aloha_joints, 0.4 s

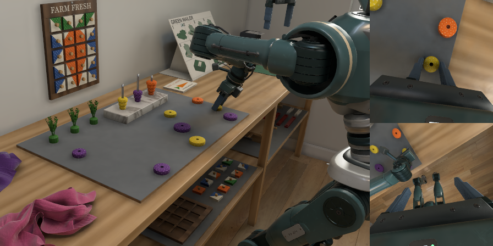R joints 129 36 -100 102 -57 97 -114, 396 -130 1143, 0 0 -100, 0 -100 0, 110. L joints 88 9 -111 89 -117 74 108, 506 13 828, 40 13 -91, 32 -95 0, 39. Torso joints 368. Base. Camera -383 1031 1366, 66 -63 -42, -67 -74 6
[1.542, 0.153, -1.943, 1.557, -2.043, 1.298, 1.881, 0.35, 2.247, 0.622, -1.742, 1.779, -0.990, 1.686, -1.997, 1.00, 0.368, 0.000, 0.000, 0.000]

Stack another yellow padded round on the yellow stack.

[1.629, 0.288, -1.900, 1.631, -1.981, 1.318, 1.779, 0.26, 2.247, 0.621, -1.742, 1.779, -0.990, 1.686, -1.997, 1.00, 0.368, 0.000, 0.000, 0.000]
